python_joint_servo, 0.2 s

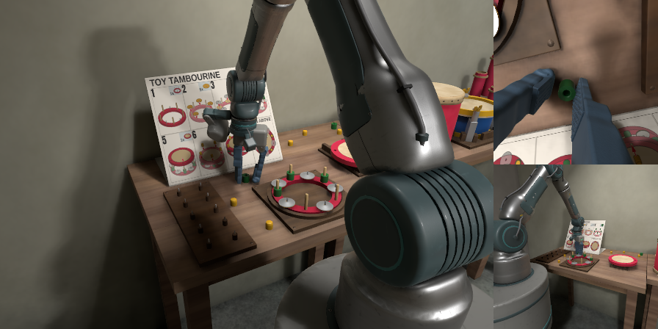R joints -7 37 107 5 34 22, 560 74 12, 2 5 -100, 33 94 5, 27. Torso joints 45. Camera -230 273 491, 85 -23 -48, -27 -96 -1
arm.servo_j([-0.116, 0.644, 1.872, 0.084, 0.602, 0.389])
arm.gripper.move(0.027)
torso.move(0.045)

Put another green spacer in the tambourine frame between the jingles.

arm.servo_j([-0.116, 0.646, 1.870, 0.084, 0.604, 0.389])
arm.gripper.move(0.014)
